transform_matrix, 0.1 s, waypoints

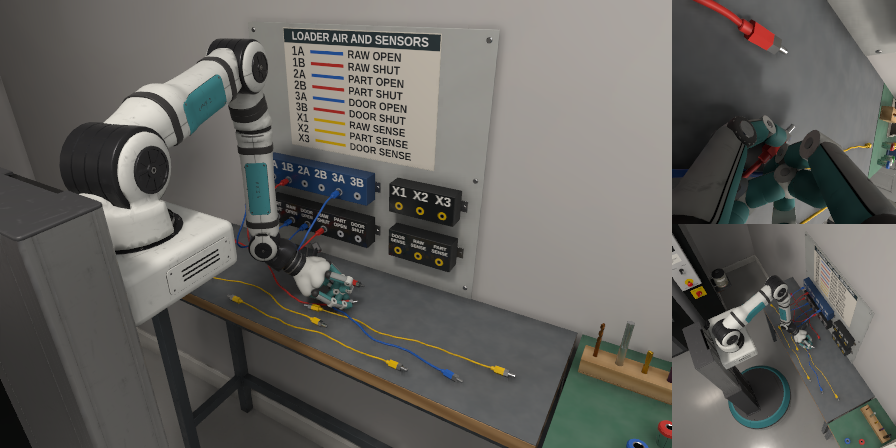R 529 -72 903, 42 -62 -67, -63 -73 28, 19, tips 0 -10 142, -14 4 120, 15 22 108, -9 12 151, 20 7 92. Base. Camera -322 -642 1646, 73 51 -46, 56 -83 -4
matrix: 0.655 -0.627 0.422 0.529 -0.300 -0.728 -0.616 -0.072 0.694 0.276 -0.665 0.903; gripper: 0.019; thumb: 0.000 -0.010 0.142; index: -0.014 0.004 0.120; middle: 0.015 0.022 0.108; ring: -0.009 0.012 0.151; little: 0.020 0.007 0.092
base: 0.000 0.000 0.000

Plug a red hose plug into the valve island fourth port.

matrix: 0.664 -0.594 0.454 0.535 -0.273 -0.758 -0.592 -0.076 0.696 0.269 -0.666 0.904; gripper: 0.004; thumb: 0.000 0.000 0.135; index: -0.014 0.004 0.118; middle: 0.016 0.022 0.108; ring: -0.006 0.002 0.147; little: 0.020 0.007 0.093
